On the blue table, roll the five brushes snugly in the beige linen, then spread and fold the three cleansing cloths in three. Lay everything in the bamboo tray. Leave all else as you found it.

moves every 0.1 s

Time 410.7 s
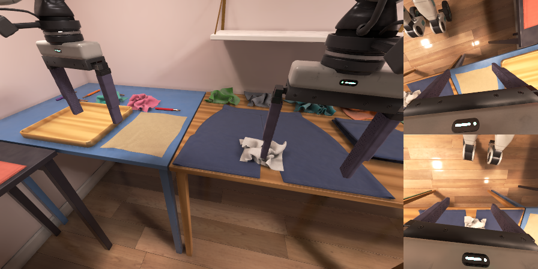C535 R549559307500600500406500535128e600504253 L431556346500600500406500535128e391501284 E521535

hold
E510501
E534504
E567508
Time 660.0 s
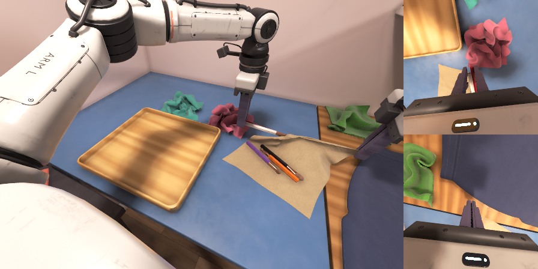C542 R611591326506599515459516410002e607522241 L533586357502600502540497591021e462514327 E532542

R505501498 L494500499506497499500e489490499
R506501498 L494500499506496499500
L494499499506496499500
L495499498505496499500
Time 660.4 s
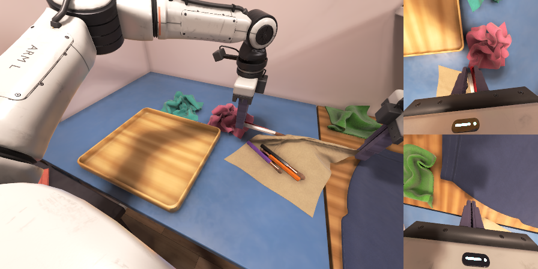C542 R612591326506599515459516410002e607522241 L532586356504599511536488593021e457511327 E532542

L496499498505496499500
R503500498 L496500498506496499500
L495500497504496499500
R504500499 L495499497502496499500
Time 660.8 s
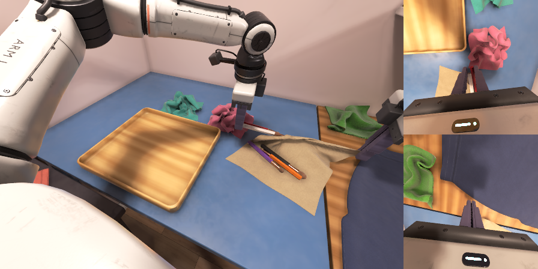C542 R612591326506599515459516410002e608522241 L531586354507598519530480593021e454509327 E532542

R504500499 L494500498499496501500
R504500498 L494500497496496502500
R505500498 L494500496493495503500
R504500498 L496499496491495503497
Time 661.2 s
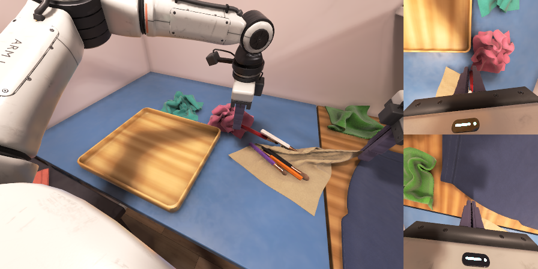C542 R613591325507599514458516410002e608522240 L529586353504599514524486596012e454509327 E532542

R501501499 L498499496491495502500
L498499496492496502500
R501500500 L498499496494497501500
L499500498496498501500
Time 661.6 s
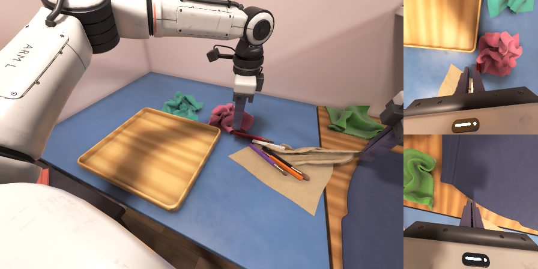C542 R614591325507599514458516410002e608522240 L528585351501600502518498598011e456511327 E532542

hold
L500500500499500500500
hold
hold
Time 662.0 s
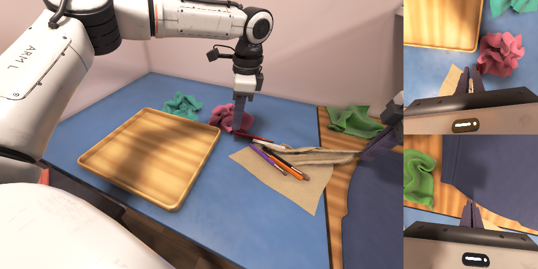C542 R614591325506599514459516410002e608522240 L528585351500600500517500598011e456512327 E532542

hold
hold
L503500499
L507501498500501500505
L512501497500502500500e512498497
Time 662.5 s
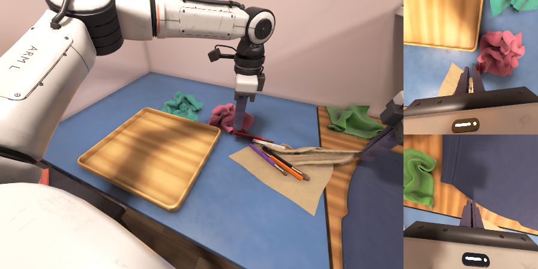C542 R614591325506599514459516410002e608522240 L529585351500600500518500598011e458512327 E532542

L515501497500503500509
L517501497500503500500
L518503496500503500504
L519503496500504500500
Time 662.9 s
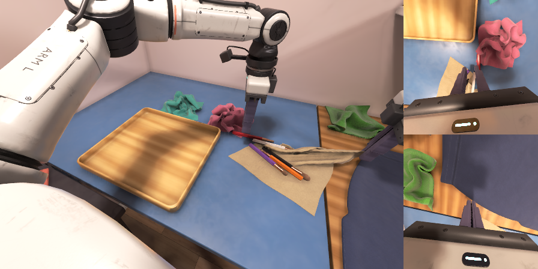C542 R614591325507599514459516410002e608522240 L536586349500600499522501597024e465512326 E532542

L519502496501504500504
L519501496501503500500
L519502496500503500504
L518502497500503499500
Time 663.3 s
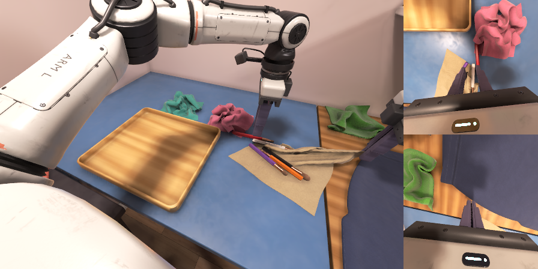C542 R614591325507599514459516410002e608522240 L545587347499600500528500596032e474515324 E532542

L516502497500503499500
L512501497500503500500
L508501498
L504500499
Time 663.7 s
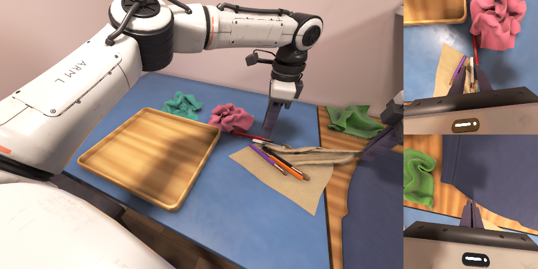C542 R614591325506599514459516410002e608522240 L550587346500600500531500595032e479516322 E532542

hold
hold
L500502501500501500500e499498499
L499504501500502500497e499499500
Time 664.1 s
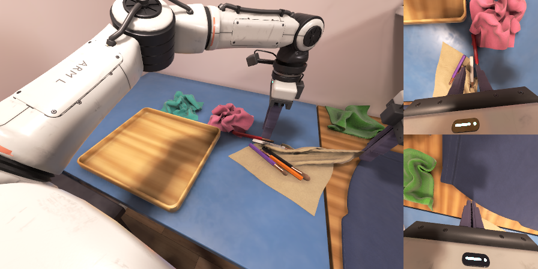C542 R614591325506599514459516410002e608522240 L551588346500600500532500595032e480516322 E532542

L497505501500502500500e497501502
L496507502500503500500e495501502
L496508502500503500500
L495509502500504500495
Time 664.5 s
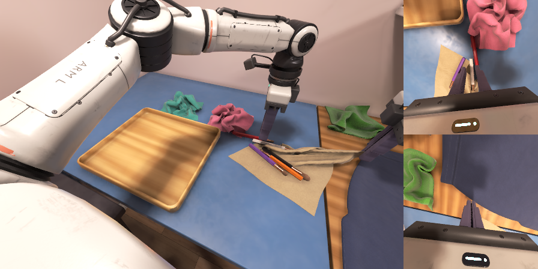C542 R614591325506599514459516410002e608522240 L549591347500600500536500593029e478517323 E532542

L495509502500504500500
L496509502500503500500
L496509501500503500500
L496508501500503500500
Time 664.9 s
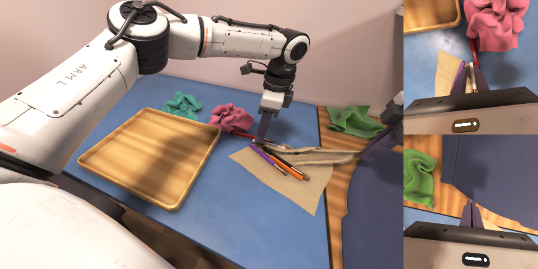C542 R614591325506599514459516410002e608522240 L547595348500600500541500591024e476519325 E532542

L498507501
L499507501500501500497
L500507500
L500507500
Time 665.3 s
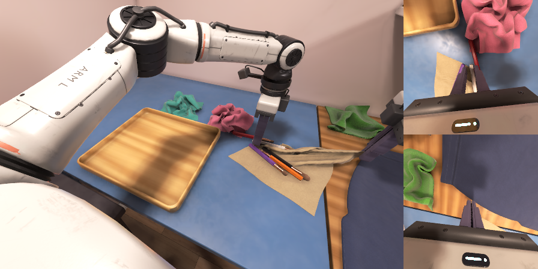C542 R614591325506599514459516410002e608522240 L546598348500600500543500590024e476520325 E532542

L500506500
L500507499
L500508499
L500509499
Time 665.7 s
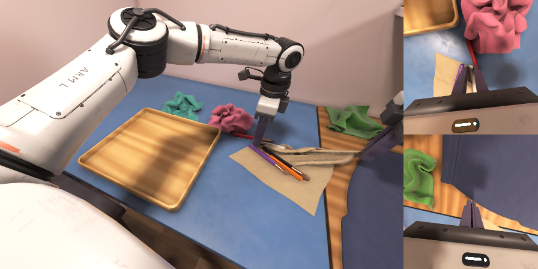C542 R614591325507599515459516410002e608522240 L547598349500600501543499590020e476521326 E532542

hold
R501501500
hold
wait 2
L500509500499500501480
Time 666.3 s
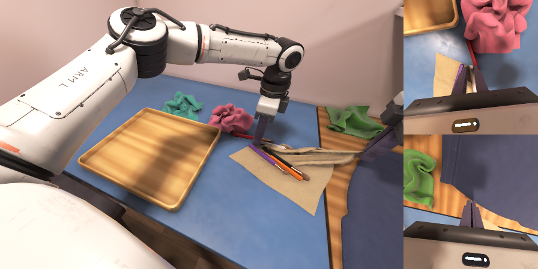C542 R614591325507599515459516410002e609522240 L547598349500600501543499590020e476520326 E532542

hold
hold
hold
hold
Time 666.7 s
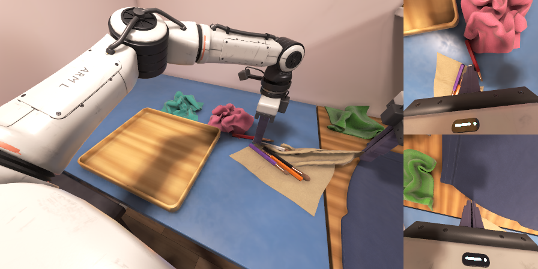C542 R614591325507599515459516410002e609522240 L547598348500600501543499590000e476521326 E532542

hold
hold
R500501501
hold
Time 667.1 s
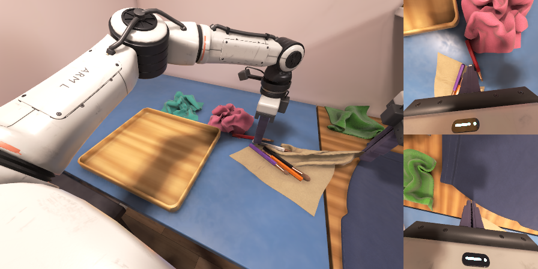C542 R614591325507599515458516410002e609522240 L547598348500600500543500590000e476521326 E532542

L500509502500500500500
hold
hold
hold
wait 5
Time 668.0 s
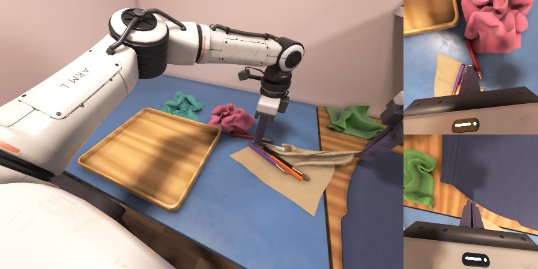C542 R614591325507599515459516410002e609522240 L547598348500600500543500590000e476521326 E532542

hold
hold
hold
hold
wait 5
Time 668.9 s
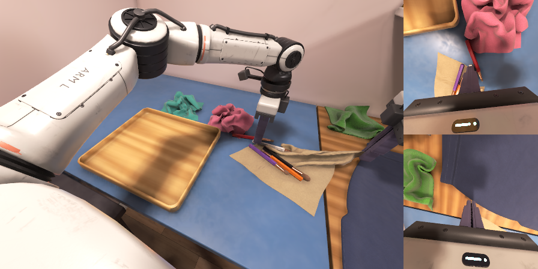C542 R614591325507599515459516410002e609522240 L547598348500600500543500590000e476521326 E532542

hold
hold
hold
hold
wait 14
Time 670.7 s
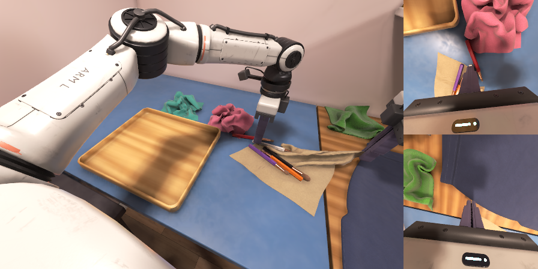C542 R614591325507599515459516410002e609522240 L547598348500600500543500590000e476521326 E532542

hold
hold
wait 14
L500507502
L500505502
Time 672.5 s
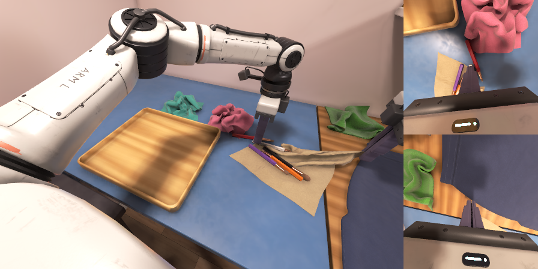C542 R614591325507599515459516410002e608522240 L547598348500600500543500590000e476521326 E532542

L500500502
L500496501
L500491500500499500500
L500489500500499500512
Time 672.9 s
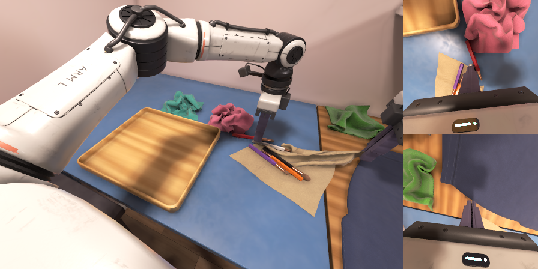C542 R614591325506599514459516410002e608522240 L546595348500600500542500591000e476520325 E532542

L500492500
L500495499500500500525
L501496500
L500498500500500500520
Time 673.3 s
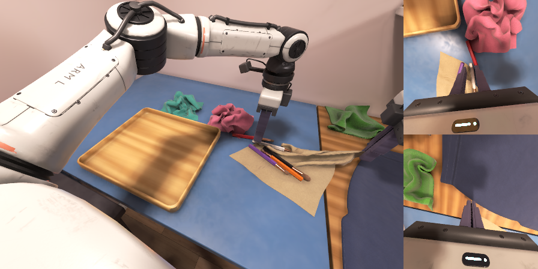C542 R614591325506599514459516410002e608522240 L547593348500600500542500591028e476519325 E532542

hold
L500500500
hold
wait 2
L499500502499498498500e495498501
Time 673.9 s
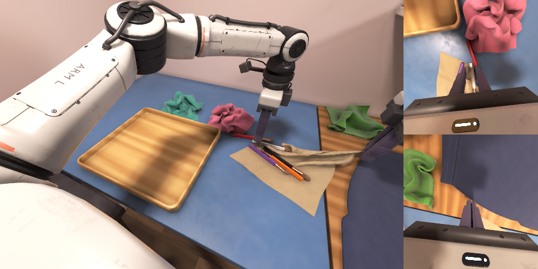C542 R614591325506599514459516410002e608522240 L547593348500600500542500591028e476519325 E532542

L498499504499496496500e489497503
L497498506498494493500e482498506
L496498508497491491497
L495499509496491491500
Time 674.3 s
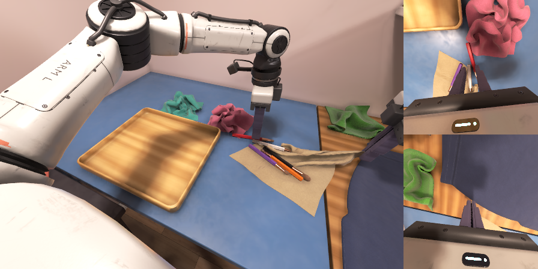C542 R614591325506599514459516410002e608522240 L545592351511599497531499595027e468518327 E532542

L496500508497492492500
L497503506498494494500
L498506503499496496500
L499507502499498498500
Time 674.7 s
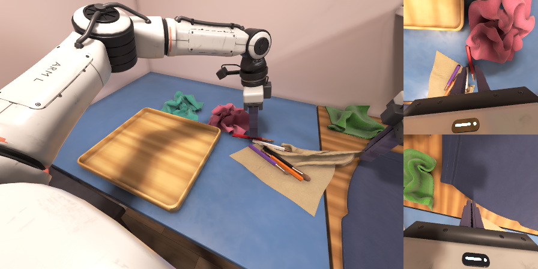C542 R614591325506599514459516410002e608522240 L544594353520598495523500597025e461520329 E532542

L499508501
L500509500
L500509500
L500508500
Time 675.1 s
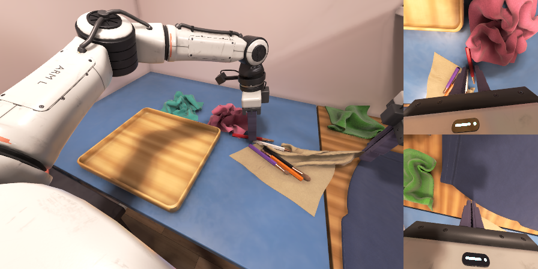C542 R614591325506599514459516410002e608522240 L544598353520598495523500597025e461522330 E532542

L500507500
L500506500
L500507501
hold
hold
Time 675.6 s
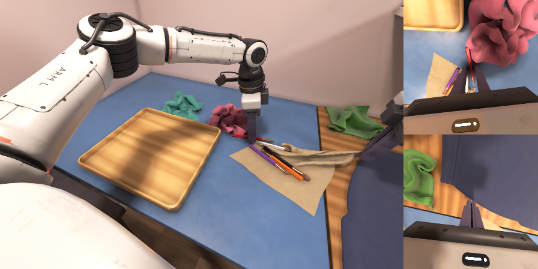C542 R614591325507599515459516410002e608522240 L544598353521598495524500597025e461523330 E532542

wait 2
L499505500
L499503500
L499500501
L498496501
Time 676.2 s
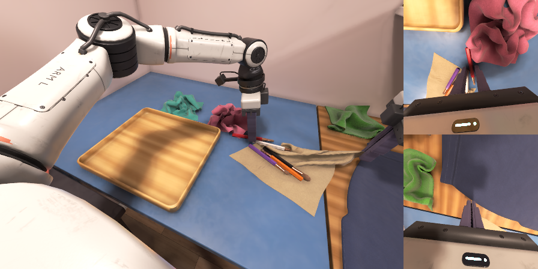C542 R614591325506599514459516410002e608522240 L544598353520598495523501597025e460523330 E532542

L497494501
L497494501
L496497501
L495500501e496497500
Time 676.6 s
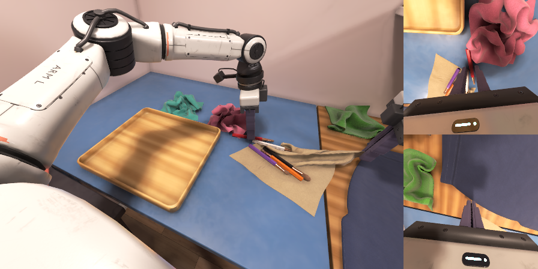C542 R614591325506599514459516410002e608522240 L542596354520598495523500597025e459522330 E532542

L496503501e497498500
L497505501e498500500
L498507500
L499507500
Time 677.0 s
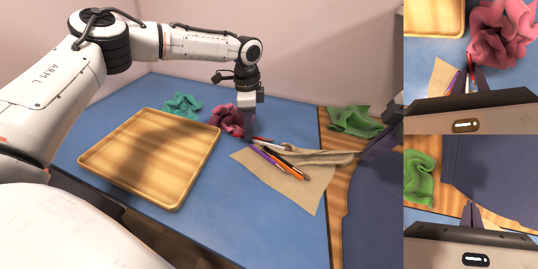C542 R614591325506599514459516410002e608522240 L541598354520598495523500597025e458521330 E532542

L500506500
L500504500
hold
hold
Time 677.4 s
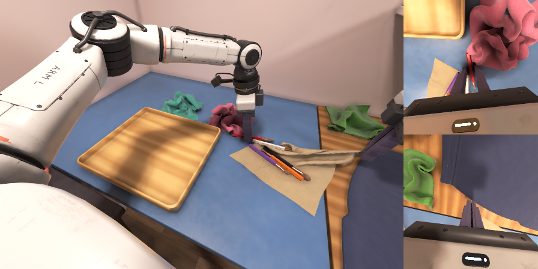C542 R614591325506599514459516410002e608522240 L541600354520598495523500597025e458522331 E532542

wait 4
L500500500500500500496
hold
hold
L500500500500500500496
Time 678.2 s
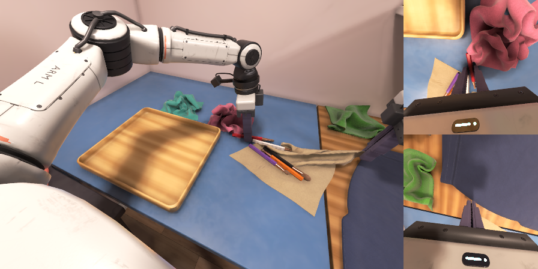C542 R614591325506599514459516410002e608522240 L541600354520598495523500597017e458522331 E532542

hold
L500500500500500500496
hold
L500500500500500500497
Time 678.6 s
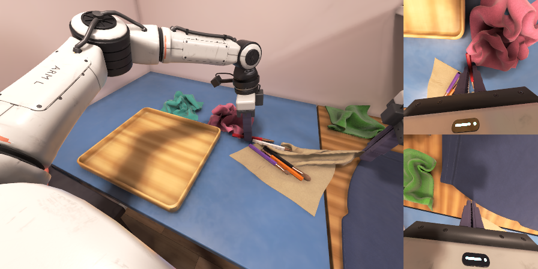C542 R614591325506599514459516410002e608522240 L541600354520598495523500597013e458522331 E532542

hold
L500500500500500500497
hold
L500500500500500500497
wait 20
L502497500
L504493500
L506489499
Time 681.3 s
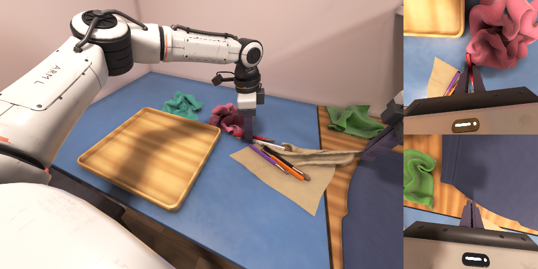C542 R614591325506599514459516410002e608522240 L541598354520598495523500597012e459522330 E532542

L509487499
L512488501500501500500
L514490503501503500500
L516495504501505500500
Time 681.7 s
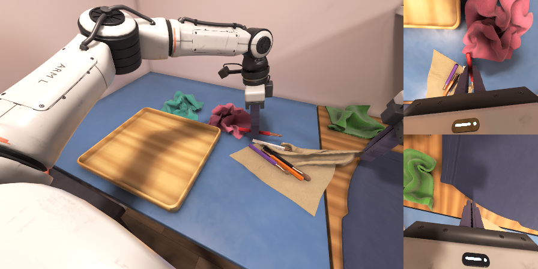C542 R614591325507599514459516410002e608522240 L546593354520598495525500597012e464520329 E532542

L518498506501506499500
L519500508501506499500
L520500509502506500500
L520501508502506500500
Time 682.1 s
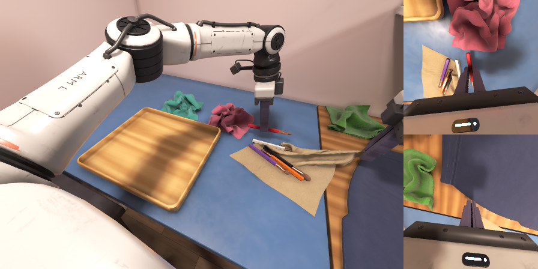C542 R614591325507599514459516410002e608522240 L555592358520598494534498594012e475524327 E532542

L518502507501506499500
L514504506501505499500
L511505505501503500500
L507507503501502500500
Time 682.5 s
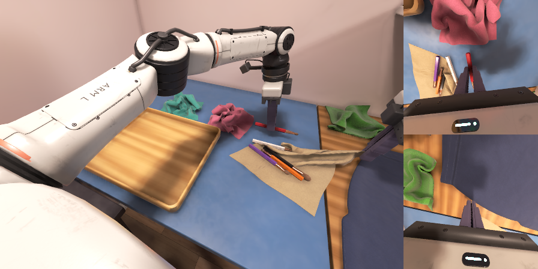C542 R614591325507599514459516410002e608522240 L561594360520598494541497591012e485528322 E532542

L504509502
L502510502
L502509501
L501507501
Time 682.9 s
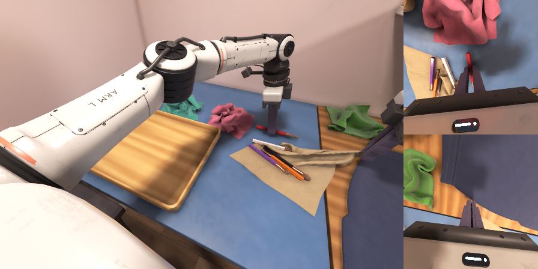C542 R614591325506599514459516410002e608522240 L562598361520598494542497591012e487531322 E532542

L501505501
hold
hold
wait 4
L500500500500500500514
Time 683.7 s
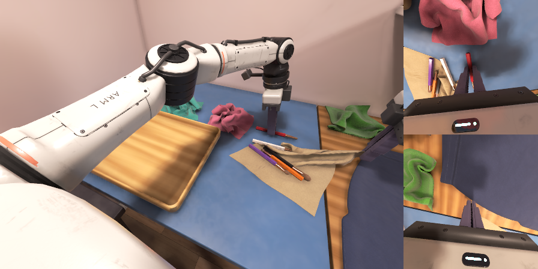C542 R614591325506599514459516410002e608522240 L563599361520598494542497591012e488532321 E532542

hold
hold
hold
hold
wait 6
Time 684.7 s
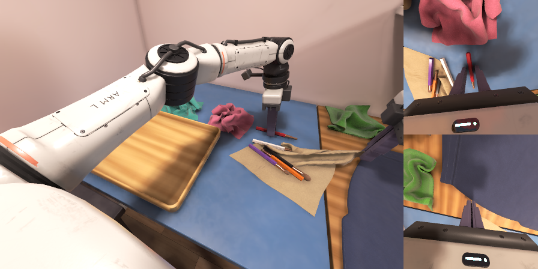C542 R614591325506599514459516410002e608522240 L563599361520598494542497591026e488532321 E532542

L499496500
L499492500
L498488499e497488500
L496486497500500501500e495488501
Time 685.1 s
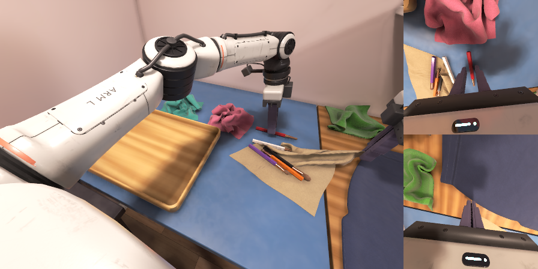C542 R614591325506599514459516410002e608522240 L562596361520598495542496591026e487529321 E532542

L493487495501500502500e493489504
L490491493501500503500e489487504
L486495490501500505500e488488504
L483498487501500507500
